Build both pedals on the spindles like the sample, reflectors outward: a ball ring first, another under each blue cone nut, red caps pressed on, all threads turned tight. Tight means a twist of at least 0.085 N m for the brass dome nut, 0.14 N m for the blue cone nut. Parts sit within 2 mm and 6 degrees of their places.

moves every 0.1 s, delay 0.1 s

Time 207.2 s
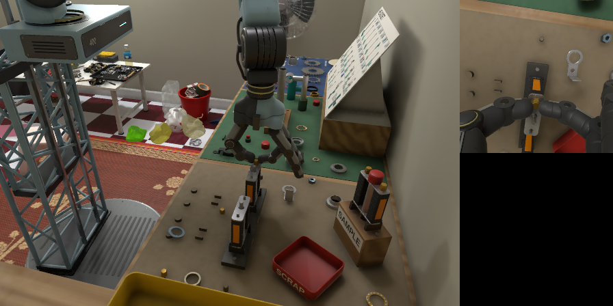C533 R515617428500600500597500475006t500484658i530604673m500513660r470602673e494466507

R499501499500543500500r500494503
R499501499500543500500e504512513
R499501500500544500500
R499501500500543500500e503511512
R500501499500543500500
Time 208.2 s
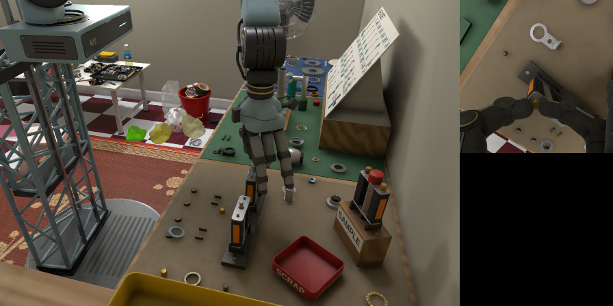C533 R515617428500600500546500411006t500484658i530607671m500513660r470595676e497475515

R500501500500457500500t500498500i500499501m500502500
R501501501500457500500t500498500i500501500m500503500r500504498e496488489
R500501500500456500500i500509493m500502500r500516491
R500501500500456500500i500512491r500519489e495488488
R500501500500456500500r500519488
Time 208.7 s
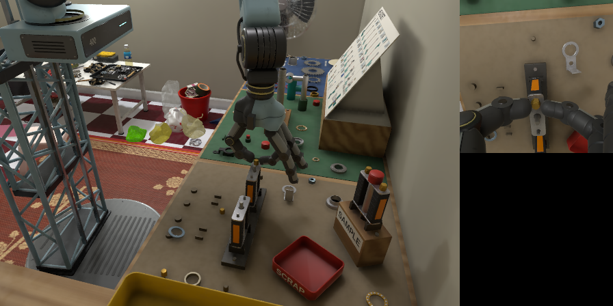C533 R515618428500600500593500464011t500481658i530608670m500516660r470599674e495468508

R499501501500456500500r500515489e494487487
R500500500500456500500t500503500i500510492m500497500r500512490
R499501500500456500500t500505500m500495500
R500501501500455500500t500505500m500495500e493486484
R499501500500465500500t500504500m500495500
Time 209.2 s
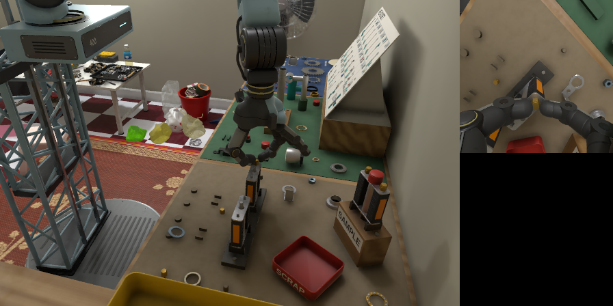C533 R515617429500600500587500550006t500484658i530623658m500514660r470624657e491461500

R500501501t500500499m500498498r500500501
R500502500500508500500t500502498i500496503m500495497r500497503
R500502500500529501500t500503497i500493506m500493496r500493506e505509515
R500501500500541500500t500505497i500493506m500492496r500493506
R501501500500545500500i500492506r500492506e506513519
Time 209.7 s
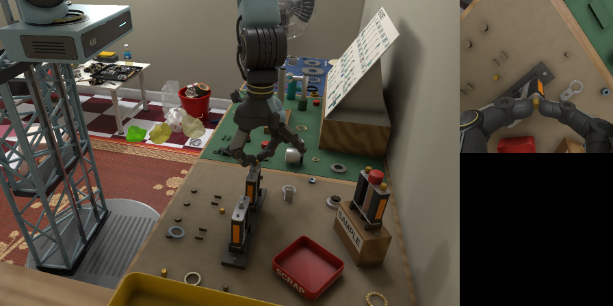C533 R515617429500600500584500554006t500484658i530621660m500513660r470622659e491460499

R500501499500545500500i500492506r500492506
R500501499500544500500i500492506m500492496r500492506e506514518
R499501499500544500500i500492505r500492505
R500501499500544500500i500492505r500492505e505513515
R500502499500543500500i500492505r500492505
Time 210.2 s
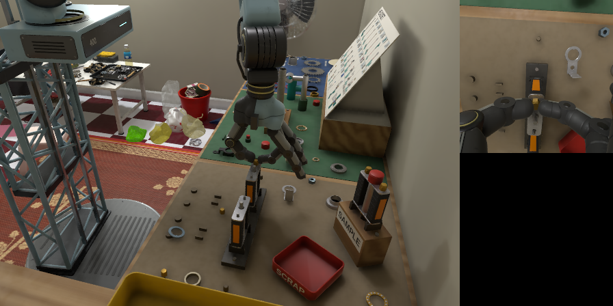C533 R515617428500600500594500467005t500484658i530608669m500513660r470609669e494467508

R499501499500543500500i500492505r500492505e503511513
R499501499500543500500i500493504r500492504
R499501500500543500500e503511512
R499501500500543500500
R499501500500541500500i500499500m500493497r500497501e502509510
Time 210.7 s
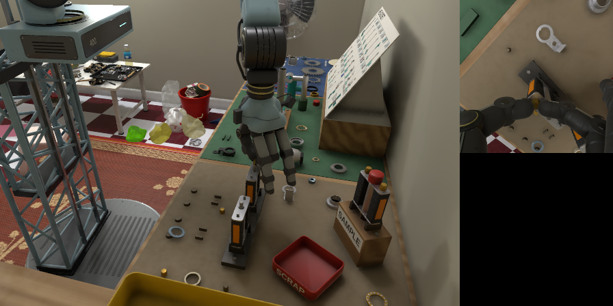C533 R515617428500600500543500410005t500484658i530599675m500513660r470598675e496474514

R500501499500515500500t500502499i500500499m500497499r500499500
R500501500500481500500t500499500i500501500m500501500r500502500e498494497
R500501500500461500500
R500501500500456500500e496487491
R500502500500456500500t500498500m500502500e497489491
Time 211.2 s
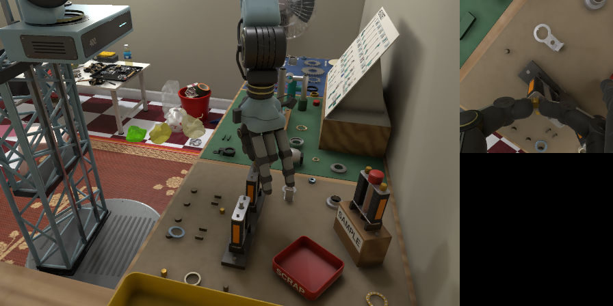C533 R515617428500600500545500411006t500484658i530600675m500513660r470599675e496474514

R500501500500456500500t500497500i500503498m500503500r500502498
R500501501500457500500m500503500e495487489
R500501500500457500500i500507496r500507496
R500501501500456500500i500514491r500515491e495487488
R500500500500456500500i500514490r500516490
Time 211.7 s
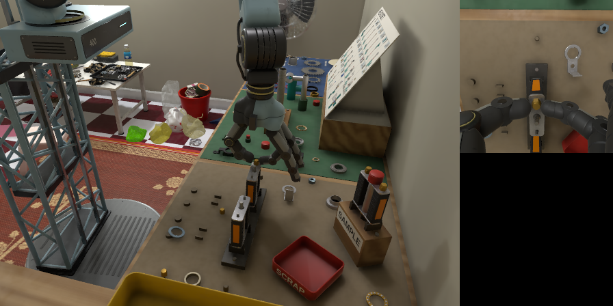C533 R515617428500600500598500479012t500481658i530604672m500516660r470604672e494468508

R500501501500456500500t500502500i500518486m500499500r500518486e495488487
R501501500500455500500t500505500m500496500
R499501500500455500500m500495500e493487484
R500500500500458500500t500505500m500495500
R500501500500474500500t500499500m500498500
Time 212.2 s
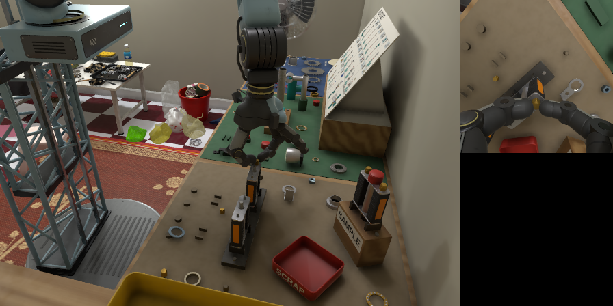C533 R515617429500600500586500551007t500484658i530624658m500514660r470623658e491461500

Rt500501499i500499501m500497498r500500501
R500502500500499500500t500503497i500494505m500494496r500497503
Rt500505497i500493506m500493496r500493506
R499501500i500492506m500493496r500493506
R499501500500504500500i500492506m500492496r500492506
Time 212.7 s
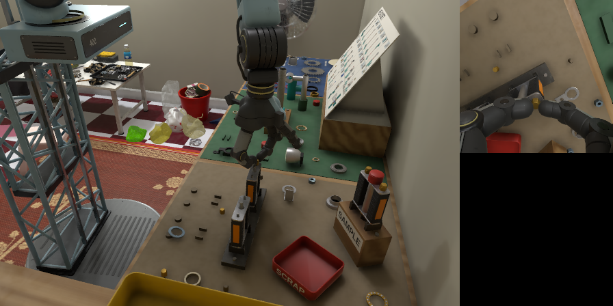C533 R515617429500600500572500569006t500484658i530619662m500513660r470620661e490459497

R500501500500519500500i500492506r500492506e503506510
R500501500500535500500i500492505r500492506
R500502500500543500500i500492505r500492505e507513519
R500502499500545500500i500492505r500492505
R500501499500545500500i500492505r500492505e506513517
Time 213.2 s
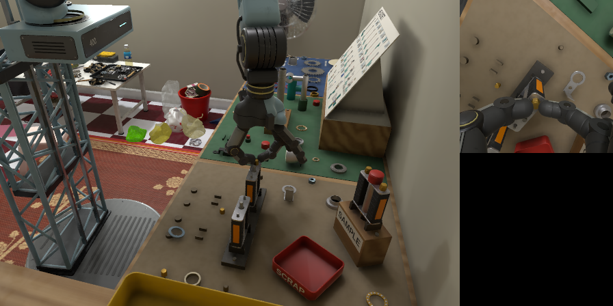C533 R515617429500600500597500525006t500484658i530607670m500513660r470608669e492463502

R500501499500544500500i500492505r500492505
R500502500500544500500i500493503r500492504e504512515
R499501500500544500500
R499501500500543500500e504512514
R499502500500543500500i500498501r500497501
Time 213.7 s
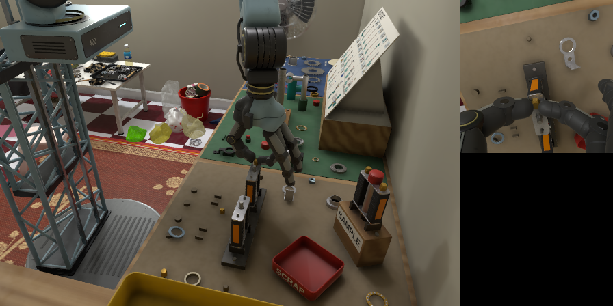C533 R515617428500600500585500447006t500484658i530597675m500513660r470597675e495470510

R499501499500543500500e503512512
R499501499500543500500
R499501499500543500500e502509510
R499501500500533500500t500504498m500495497
R500501500500501500500t500501500m500499500e500500502
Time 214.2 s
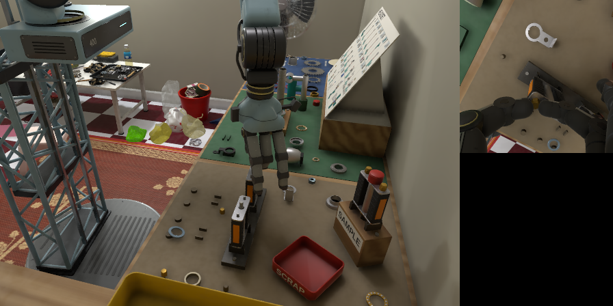C533 R515617428500600500523500403006t500484658i530595676m500513660r470595676e497476516

R500502500500471500500t500499500m500501500e498493495
R500501500500458500500
R500501500500456500500t500498500m500502500e496487490
R500501500500456500500t500498500m500502500
R500501500500456500500t500498500i500506497m500503500r500506497e496488490
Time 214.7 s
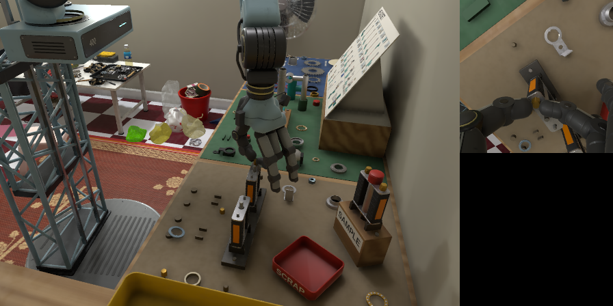C533 R514618428500600500570500429008t500482658i530595676m500514660r470595676e496473513

R500501501500457500500i500509496r500509496
R500501500500457500500i500517491r500516491e496488489
R501501501500456500500i500518489r500516490
R500501500500456500500i500514490r500516489e495488486
R499501500500456500500t500503500i500514489m500497500r500515488
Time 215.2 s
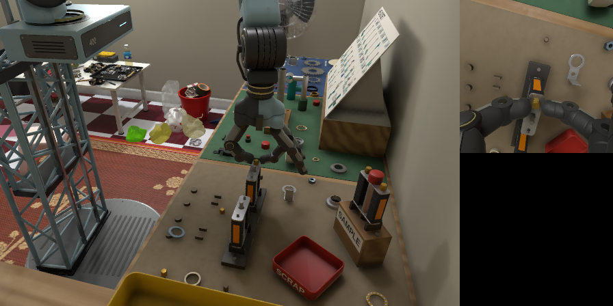C533 R515618429500600500600500502012t500481658i530613666m500517660r470612667e494467507

R500500501500455500500t500506500m500494500e493486485
R500500500500455500500r500506495
R500501501500464500500t500505500m500494500e494489487
R499502500500482500500t500500498m500497498
R500502500500505500500t500502497i500497502m500494496r500496504
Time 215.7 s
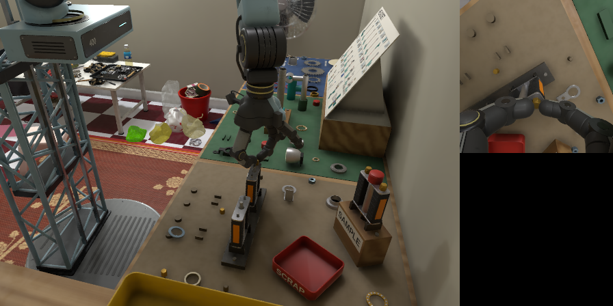C533 R515617429500600500573500568005t500485659i530624657m500513662r470625657e491460498

R500502500500527500500t500503497i500493506m500493495r500493506
R500501500500540500500t500505497i500491508m500492496r500493506e506512518
R500501500500545500500i500493506m500492496r500492506
R500502500500545500500i500494504r500492506e506514518
R500501499500545500500i500494504r500492506
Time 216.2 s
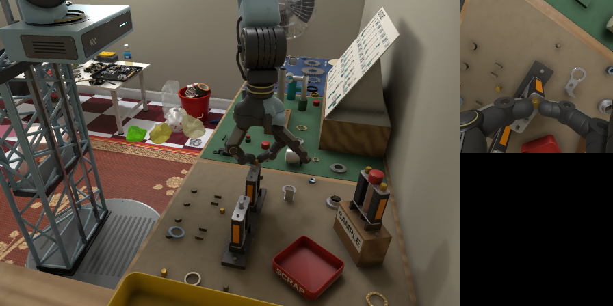C533 R515617429500600500597500525005t500484658i530615665m500512660r470618663e493464504

R499501499500544500500r500492505e505513515
R500501499500543500500r500492505
R500502499500543500500i500503498r500492505e504512513
R499501499500543500500r500492505e504512513
R499501500500543500500r500492504
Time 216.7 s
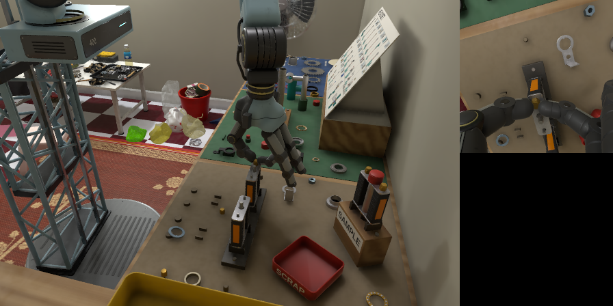C533 R515617428500600500580500441005t500484658i530605673m500512660r470604672e495471511

R499502500500543500500e503511511
R499501499500544500500
R499501500500542500500i500503498m500493496r500497501e502510510
R500501500500518499500t500502499i500501499m500497498r500499500
R500501500500484500500t500499500i500501500m500501500r500501500e499496498
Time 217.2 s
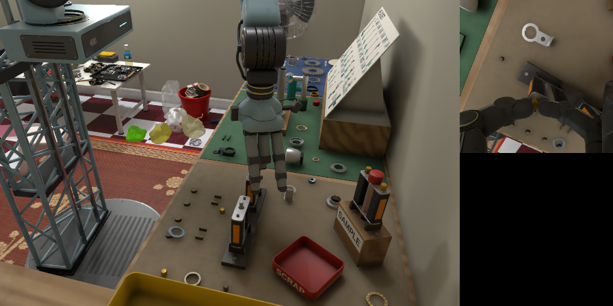C533 R515617428500600500518500402005t500484658i530605672m500512660r470596676e497477517

R499501500500462500500
R500502500500456500500t500499500i500502499m500501500e496487491
R501501500500456500500t500498500m500501500
R500501500500457500500t500497500m500503500r500502499e496489491
R500500500500457500500i500501500m500504500
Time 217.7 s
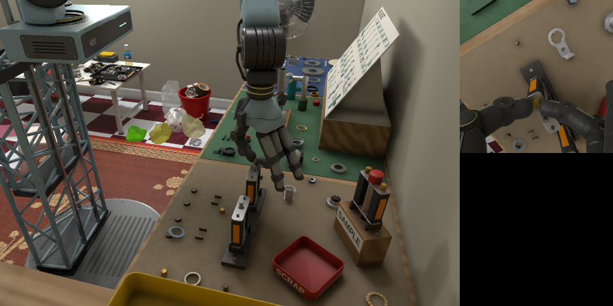C533 R515618428500600500576500435008t500483658i530606672m500514660r470598675e496473513

R500501501500457500500t500499500i500507495m500503500r500511494e496488489
R500501500500456500500i500513491m500501500r500516490
R500501501500456500500i500510493r500519487e495487487
R500501500500456500500t500501500i500515488r500517487
R500501500500455500500t500505500m500496500e494487486
